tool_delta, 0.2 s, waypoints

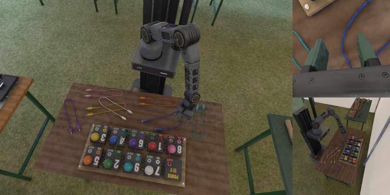R 254 996 463, -20 88 -44, -89 2 45, 54. Base. Camera 1058, 3 84 53, 100 -3 0

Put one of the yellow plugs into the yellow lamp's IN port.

R531530464512500480503 B500500500
